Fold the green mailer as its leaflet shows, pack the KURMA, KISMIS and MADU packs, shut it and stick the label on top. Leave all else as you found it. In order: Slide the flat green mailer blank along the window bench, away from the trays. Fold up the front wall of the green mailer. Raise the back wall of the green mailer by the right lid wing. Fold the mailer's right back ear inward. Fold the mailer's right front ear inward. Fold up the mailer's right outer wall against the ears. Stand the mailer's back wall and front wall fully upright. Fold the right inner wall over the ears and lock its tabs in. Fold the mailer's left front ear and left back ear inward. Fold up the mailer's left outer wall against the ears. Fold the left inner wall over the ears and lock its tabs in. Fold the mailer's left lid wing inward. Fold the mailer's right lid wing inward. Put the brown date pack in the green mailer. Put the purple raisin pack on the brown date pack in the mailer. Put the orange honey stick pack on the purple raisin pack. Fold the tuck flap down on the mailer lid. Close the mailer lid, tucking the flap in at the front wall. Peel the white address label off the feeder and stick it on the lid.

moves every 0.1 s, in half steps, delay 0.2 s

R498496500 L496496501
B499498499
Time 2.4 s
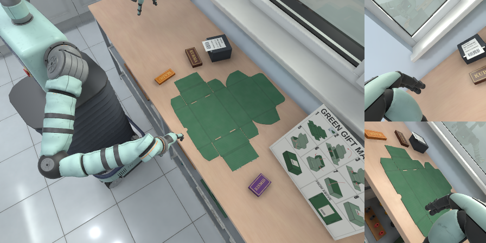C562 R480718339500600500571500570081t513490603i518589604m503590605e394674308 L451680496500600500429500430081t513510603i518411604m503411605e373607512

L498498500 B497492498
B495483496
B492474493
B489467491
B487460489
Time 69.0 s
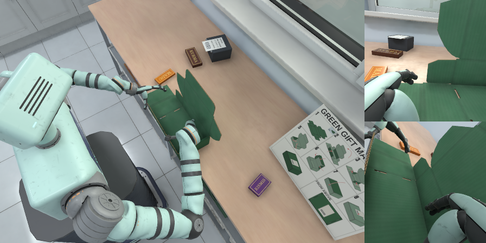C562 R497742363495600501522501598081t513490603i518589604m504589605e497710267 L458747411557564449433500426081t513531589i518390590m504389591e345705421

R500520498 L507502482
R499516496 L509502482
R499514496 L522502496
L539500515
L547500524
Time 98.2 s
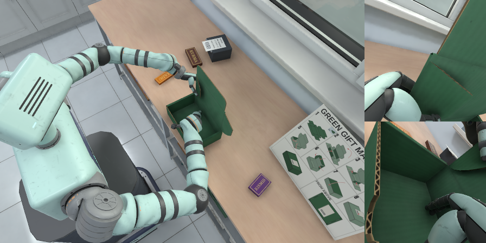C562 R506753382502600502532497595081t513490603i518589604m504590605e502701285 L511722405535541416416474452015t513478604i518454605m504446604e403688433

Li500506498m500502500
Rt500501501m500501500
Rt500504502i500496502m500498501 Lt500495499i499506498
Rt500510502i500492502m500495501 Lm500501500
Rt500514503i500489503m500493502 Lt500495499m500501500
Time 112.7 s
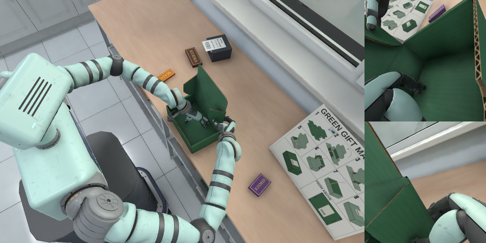C562 R530721370446541573584526547030t512515604i518557605m503558605e506698259 L506753382502600500402502522081t512509604i517414605m503411605e420692421

R510498476t501485499m500512500
R510498476t500498501
R510498478t499507501
R506500487t499509501
hold
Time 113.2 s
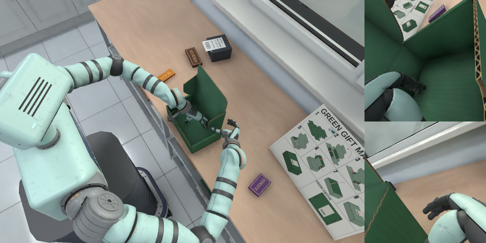C562 R533721363446541573584526547074t513492604i518579605m503578605e505697254 L506753382502600500402502522081t512509604i517414605m503411605e420692422

R500498500t500503500
hold
R501498496 L494504501
R504496467 L492476499t500502500i500497499m500499500
R505494438 L491444497t500503499i500496498m500498499
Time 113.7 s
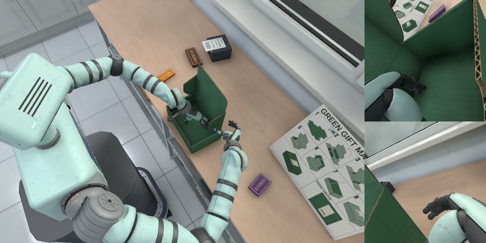C562 R534721362446541573584526547067t513499604i518579605m503578605e505697252 L506753382502600500402502522081t512509604i517413605m503411605e420692422

R487490427 L489422494t500503499i500496498
R469488430 L486424492m500498499
R474492458 L491452497
L496484501
hold
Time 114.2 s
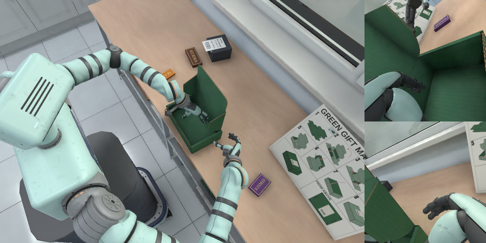C562 R532720346447542574584526547067t513500604i518579605m503579605e501694238 L504738380500600500402500522081t512512603i517412605m503409604e420684426

hold
hold
hold
R495494497
hold
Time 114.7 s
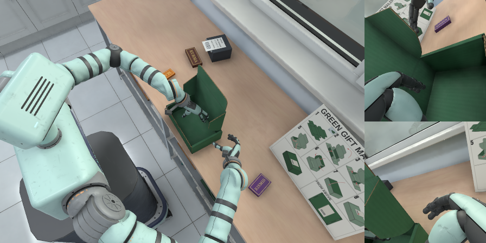C562 R532720346446541573584526547067t513500604i518579605m503579605e501694237 L504737381500600500402500522081t512512602i517412605m503408604e420683426

R496498501
R496498501
hold
hold
R512494474495504497500 L485460484510500512500t501496501i501500500
R529494448491506495500 L472426468519500525500t501497501m500503501
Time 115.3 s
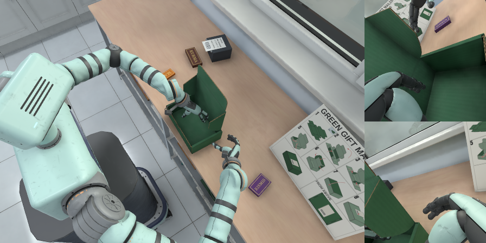C562 R531720345446541573584526547067t513500604i518579605m503579605e501694236 L504737381500600500402500522081t512512602i517412605m503408604e420683426

R536496439491506495500 L466428455521498529500i500499500
R532500441491506495500 L464448447522498531500m500503501
R518498466 L464472444522498531500
L464490444521498529500
L476496466513498518500
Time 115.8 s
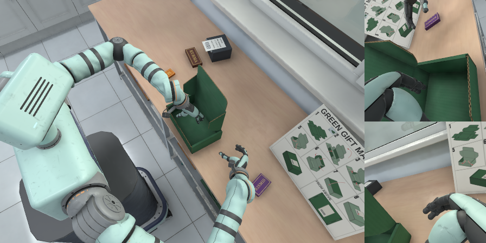C562 R539720333451548573587526541067t513500604i518579605m503579605e499688229 L497724372479597515405477519081t513509603i518413605m503411605e431669422

R496496501
L496496501
hold
hold
hold
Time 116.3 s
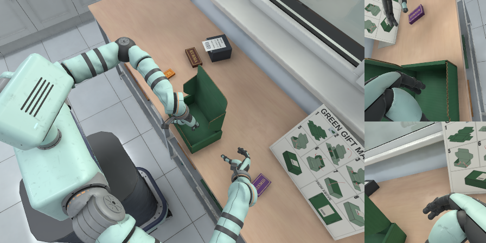C562 R540720332451548573587526541067t513500604i518579605m503579605e499688229 L492723365466591524409462515081t513509604i518412605m503412605e438663415

R498498500
R498498502
hold
hold
hold
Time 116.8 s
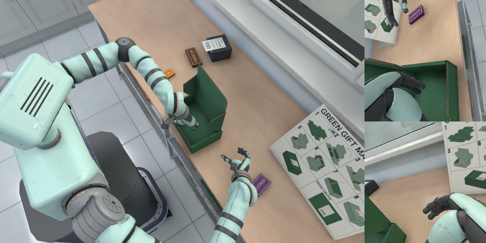C562 R540720332451548573587526541067t513500604i518579605m503579605e499688229 L492723365466591524409462515081t513509603i518412605m503412605e438663415

B503504500
B510514501
B518526501
B524535501
B525537502
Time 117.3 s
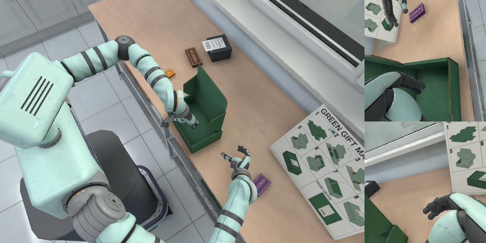C562 R540720335451548573587526541067t513500604i518579605m503579605e500688232 L492722368466591525409462514081t513509604i518412605m503412605e438663418

B521531502
B512519501
hold
hold
hold
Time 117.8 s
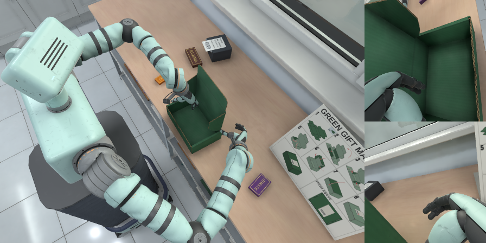C562 R540721359451549572587526541067t513500604i518579605m503579605e500688253 L492723391466591522408462514081t513509604i518412605m503412605e438663438

hold
hold
hold
hold
hold
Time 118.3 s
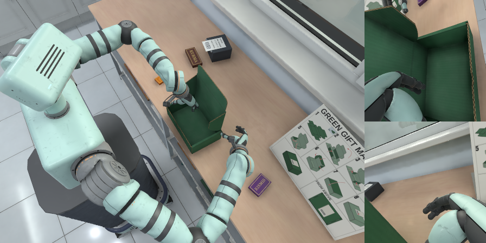C562 R541721356451548572587526542067t513500604i518579605m503579605e500688253 L492723389466591523409462514081t513509603i518412605m503412605e438663438

hold
hold
L458500524497496494500
L418500543492494489500
L405500547490492488500
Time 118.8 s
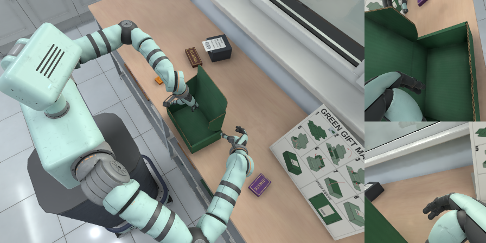C562 R541721355451548573587526542067t513500604i518579605m503579605e500688253 L491723389467591523408463514081t513509603i518412605m503412605e438663438

L407500549492492489500
L425504558494490489500
L450508572494488489500
L488510583499488492500
L522512590501488494500
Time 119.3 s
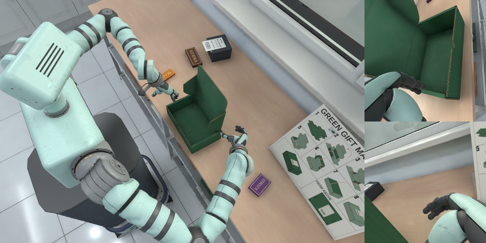C562 R540720356451548572587526542067t513500604i518579605m503579605e500688253 L469724403477596514403476508081t513509603i518412605m503412605e416664457

L537514591501488496500
L539514591503490493500
L539512591503490493500
L537512591503488493500
L538514589503488491500
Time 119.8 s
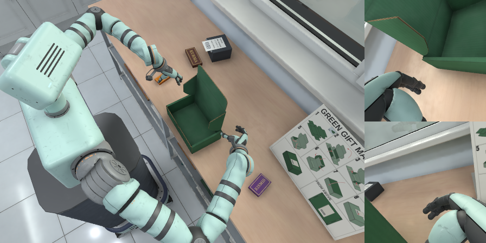C562 R540721356451548572587526542067t513500604i518579605m503579605e500688253 L476729428481597512402481498081t513509603i518412605m503412605e401666463

L540514588503488491500
L540512588503488493500
L540510588503488491500
L544508586502488489500
L546508585502486489500
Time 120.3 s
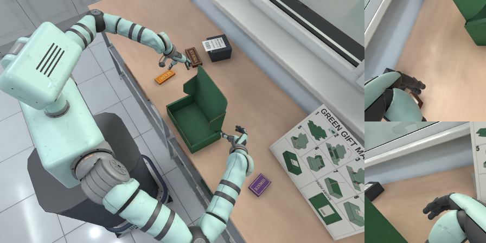C562 R540720356451549572587526542067t513500604i518579605m503579605e500688253 L488733454485598512402487486081t513509603i518412605m503412605e400669463

L548506585502486489500
L548504585500486488500
L550504585500486488500
L546504577502488489500
L526502546503492493500
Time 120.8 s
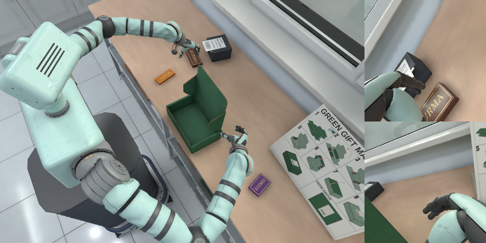C562 R540720356451549572587526542067t513500604i518579605m503579605e500688253 L501736479493599510404496473081t513509603i518412605m503412605e408674459

hold
hold
hold
L500518500500500498500
L500540502
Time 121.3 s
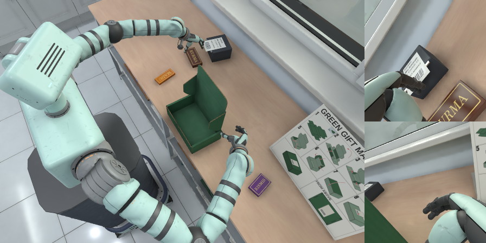C562 R540720356451548572587526542067t513500604i518579605m503579605e500688253 L506737487496599511405500468081t513509603i518412605m503412605e417676454

L498546502
L500548502m500497500
L500546500
L500546500m500496499
L498524500m500499499
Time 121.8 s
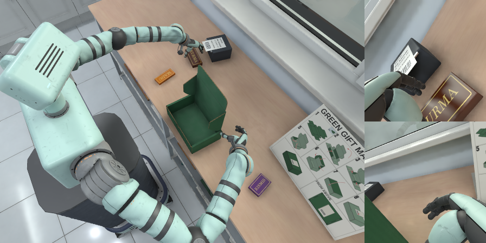C562 R540720356451549572587526542067t513500604i518579605m503579605e500688253 L506748488498599511405501468081t513509603i518412605m503413606e420682450

L495502497
Lm500501500
hold
hold
hold
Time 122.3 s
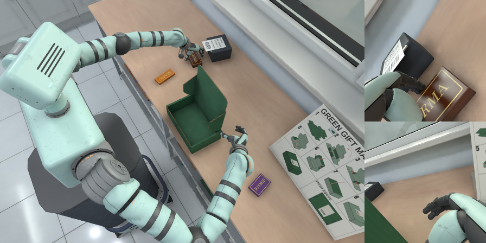C562 R540720356451548572587526542067t513500604i518579605m503579605e500688252 L506753488497599510405500468081t513509603i518412605m503411605e424685445

Lt500491501i500503501m500505500
hold
Li500505501m500505500
Lt499495500i500504500m500505500
Lt499495500i500504500m500505500
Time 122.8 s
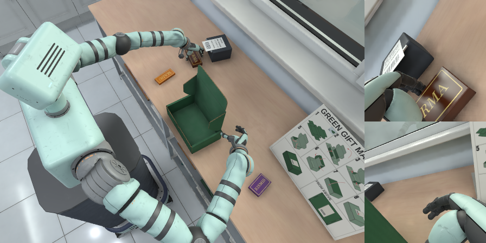C562 R540721356451548572587526542067t513500604i518579605m503579605e500688253 L506753488497599510405500468074t513502605i517414605m503416605e424685445

Lt500495500i500503500m500505500
Lt500494500i500504500m500505500
Lt500499500i500504500m500505500
Li500504500m500505500
Li500504500m500505500
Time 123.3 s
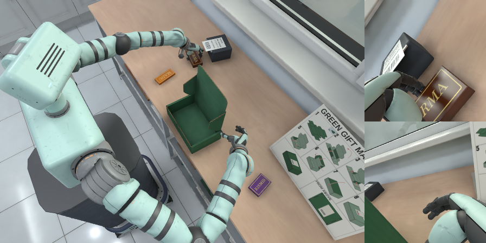C562 R540720356451548572587526542067t513500604i518579605m503579605e500688253 L506753488497599510405500468060t513495604i517421606m503423605e424685445

Li500504500m500505500
Li500504500m500499500
Li500504500m500499500
Li500504500
Lt500499500i500499500
Lt500494500i500501500m500502500
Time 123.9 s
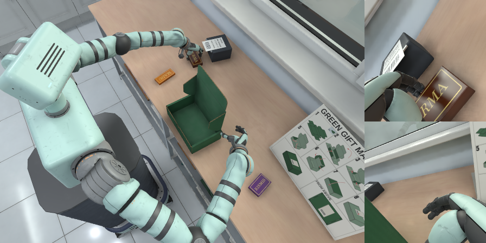C562 R540720356451548572587526542067t513500604i518579605m503579605e500688253 L506753488497599510405500468057t513497604i517427606m503427605e424685445

Lt500490500i500504500m500503500
Lt500488500i500506500m500504500
Li500507500
Lt501489500i500508500m500505500
L495472497m500505499
L495428493
L485412472e449448556
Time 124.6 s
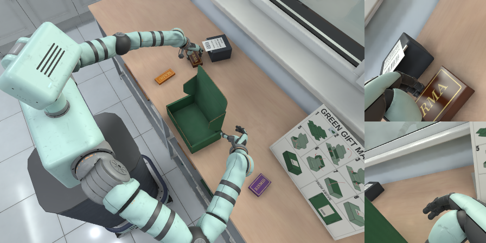C562 R540721356451548572587526542067t513500604i518579605m503579605e500688253 L506752488497599510405500468053t513494605i517428606m503428605e424685445

L467428441500498500500
L453452417
L449472408498498500500
L449480406498498500500
L450482403498498500500
